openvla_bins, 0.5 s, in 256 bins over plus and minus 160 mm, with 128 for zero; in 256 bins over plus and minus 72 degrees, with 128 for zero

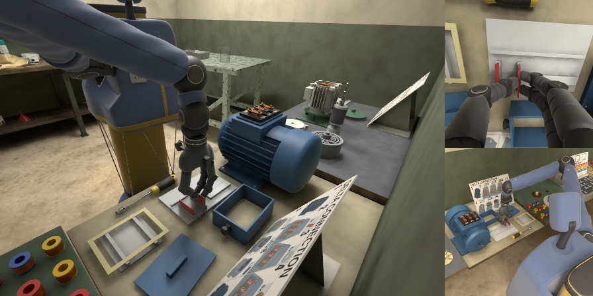R -77 141 692, -3 86 51, 69 -36 63, 0, tips 0 -11 176, 15 9 178, -15 10 177. Camera 534, 2 -86 -51

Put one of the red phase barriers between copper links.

139 59 99 128 128 128 1 128 128 128 128 128 128 128 128 128
